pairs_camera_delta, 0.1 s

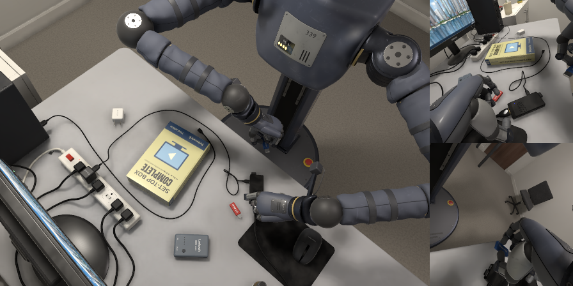R 149 4 1079, -2 70 71, 99 -9 12, 5, tips 16 32 106, 18 60 108, 6 45 63, -10 43 56, -22 41 51. L 135 159 1018, -9 14 99, 99 11 8, 33, tips 16 -14 112, 15 -80 113, 6 -43 74, -10 -40 66, -21 -39 59. Base. Camera 1028, 7 -47 -88

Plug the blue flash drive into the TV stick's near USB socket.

R: position x=-1 y=+10 z=+14 rotation rx=-0.6 ry=-1.0 rz=+0.2 grip=-5 thumb thumb_x=+0 thumb_y=+4 thumb_z=-3 index index_x=+1 index_y=-7 index_z=-4 middle middle_x=+0 middle_y=+0 middle_z=+0 ring ring_x=+0 ring_y=+0 ring_z=+0 little little_x=+0 little_y=+0 little_z=+0 | L: position x=-2 y=+4 z=+5 rotation rx=-0.1 ry=-0.1 rz=+0.0 grip=-12 thumb thumb_x=+0 thumb_y=-8 thumb_z=-4 index index_x=+1 index_y=+4 index_z=-4 middle middle_x=+0 middle_y=+0 middle_z=+0 ring ring_x=+0 ring_y=+0 ring_z=+0 little little_x=+0 little_y=+0 little_z=+0 | base forward=+0 left=+0 turn_left=+0.0
